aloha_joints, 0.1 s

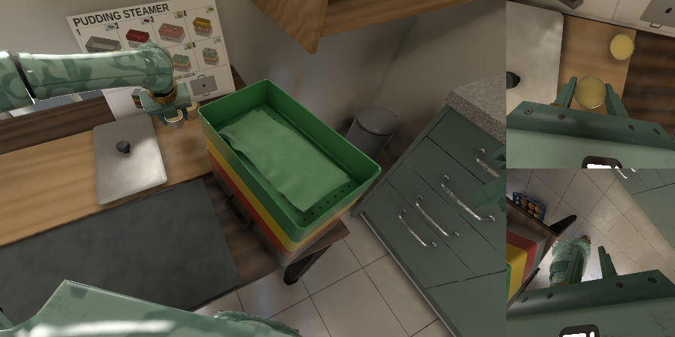R joints 111 73 -95 125 133 -113 90, 397 -320 985, -1 0 -100, -1 -100 0, 28. L joints 93 49 -100 87 90 -83 102, 598 341 851, 28 18 -94, 54 -84 0, 50. Torso joints 280. Base. Head 12 55. Camera 161 15 1304, 56 12 -82, 21 -98 0
[1.623, 0.850, -1.747, 1.525, 1.565, -1.441, 1.780, 0.45, 1.938, 1.270, -1.666, 2.187, 2.326, -1.974, 1.576, 0.26, 0.280, 0.000, 0.000, 0.000, 0.212, 0.959]

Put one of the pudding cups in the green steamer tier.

[1.697, 0.855, -1.745, 1.568, 1.651, -1.533, 1.818, 0.37, 1.921, 1.269, -1.670, 2.184, 2.306, -1.959, 1.566, 0.26, 0.284, 0.000, 0.000, 0.000, 0.214, 0.958]
